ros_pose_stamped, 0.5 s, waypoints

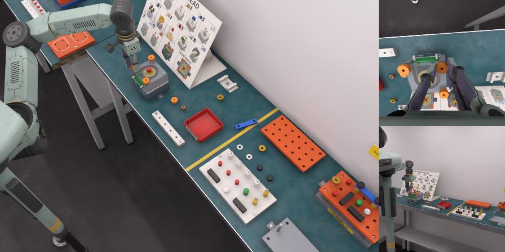R 701 -29 120, 0 0 -100, 38 93 0, 23. Base. Camera 48 -783 1144, 44 34 -83, 58 -82 -3
pose: {position: {x: 0.7009, y: -0.0295, z: 0.1197}, orientation: {x: 0.193, y: 0.981, z: 0.000, w: 0.002}}
gripper: {position: 0.0232}
base: {forward: 0.0000, left: 0.0000, turn_left: 0.000}

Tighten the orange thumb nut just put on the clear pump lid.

pose: {position: {x: 0.7009, y: -0.0295, z: 0.1197}, orientation: {x: 0.173, y: 0.985, z: -0.003, w: -0.001}}
gripper: {position: 0.0384}
base: {forward: -0.0001, left: -0.0001, turn_left: 0.000}
